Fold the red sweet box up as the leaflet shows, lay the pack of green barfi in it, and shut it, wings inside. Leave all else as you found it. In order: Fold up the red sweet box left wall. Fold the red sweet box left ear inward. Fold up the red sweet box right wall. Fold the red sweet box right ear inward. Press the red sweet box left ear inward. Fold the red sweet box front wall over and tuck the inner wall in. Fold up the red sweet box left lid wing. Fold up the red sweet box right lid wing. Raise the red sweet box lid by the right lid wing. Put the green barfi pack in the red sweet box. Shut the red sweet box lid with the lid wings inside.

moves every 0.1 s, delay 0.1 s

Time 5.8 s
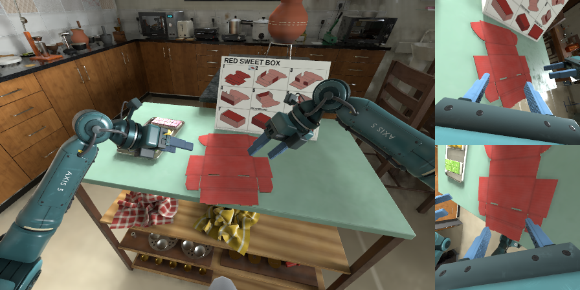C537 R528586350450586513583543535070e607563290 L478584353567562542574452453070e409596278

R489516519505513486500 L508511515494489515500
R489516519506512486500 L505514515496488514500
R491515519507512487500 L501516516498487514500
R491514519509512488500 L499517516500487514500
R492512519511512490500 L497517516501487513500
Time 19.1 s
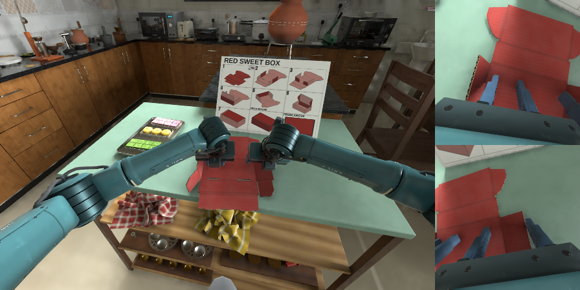C537 R534607366497582558600505498071e599566294 L499610367500588548600501499036e435575304

R488489500
R490492500500499502484
R504500499
R519508499499499502469
R521517499499499504500
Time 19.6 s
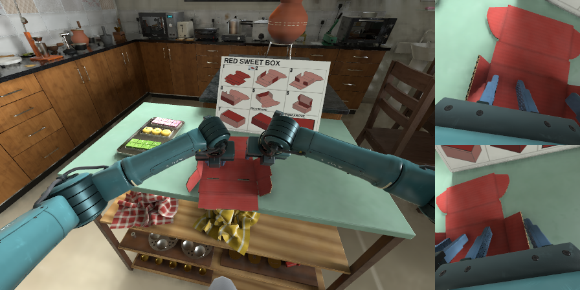C537 R534603366497581558600505498061e599565295 L499610368500588548600501499036e435575304

R515519501500500504500
R505514501500500504500
R498504501500500504500
R494494501500500507500
R491489501501500510500
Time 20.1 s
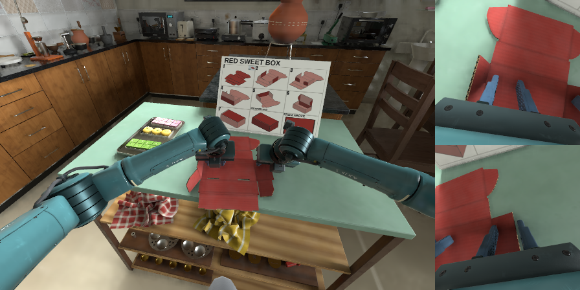C537 R539610366491581557599512498040e605567290 L499610367500588548600500499036e435575304

R491486501501500513500
R489485501500499514500
R486487501500499513500
R484489501501499511500
R481494500500499508500
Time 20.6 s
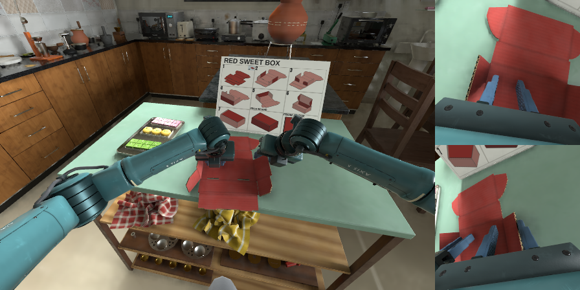C537 R536602366475578558595532498040e607568287 L499610368500588548600501499036e435575304

R481498500500499505500
R482499501500500503500
R483501501500500503500e492500506
R483504501
R483507501500499503500
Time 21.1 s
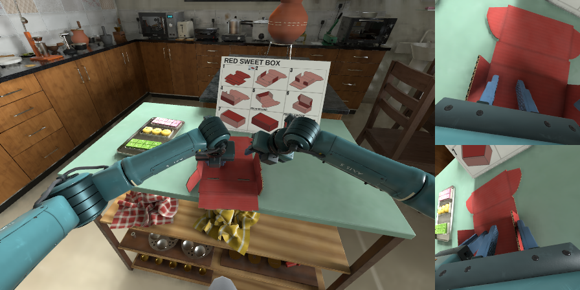C537 R527600366468575558592540498040e604569289 L499610367500588548600501499036e435575304

R484511501
R486514501499500503500
R489515501
R491515501
R492517500
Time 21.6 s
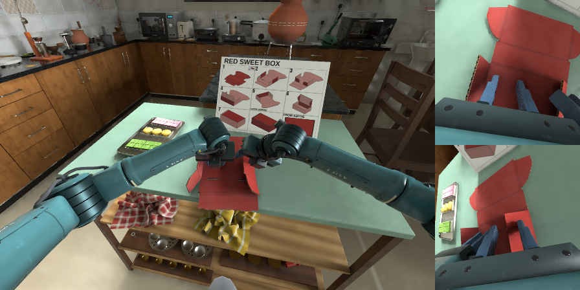C537 R520604366465573559590544498040e600572291 L499611368500588548600501499036e435575304

R493517500
R494517500
R495515500498499501500
R497507500498499500500
R501498500498499499500
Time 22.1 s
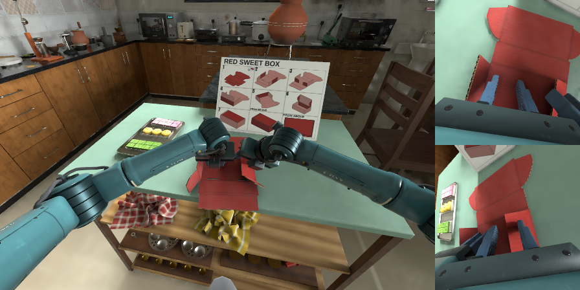C537 R519605367466573560590543499040e599573292 L499611368500587549600501499036e435575304

R506490500498499497500
R511484499499499495500
R516486500500500494500
R520493500500500493500
R523499500499500492500
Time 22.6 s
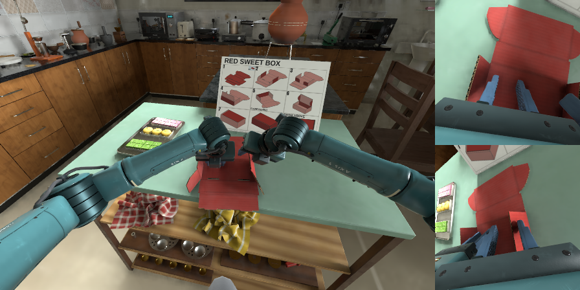C537 R524600366471576558593536499040e601569292 L499610367500588548600500499036e435575304

R522503500499500492500
R515503501500500494500
hold
hold
hold
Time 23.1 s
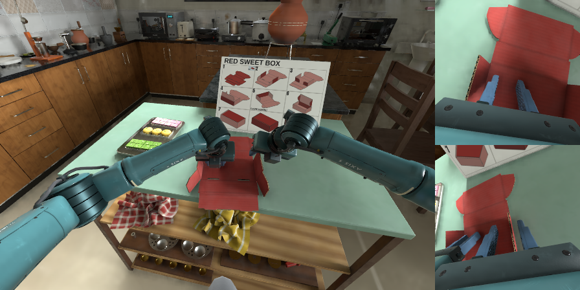C537 R532600366480579558597526499040e604566291 L499611367500588548600501499036e435575304

hold
hold
R500502501
hold
R500502501
hold
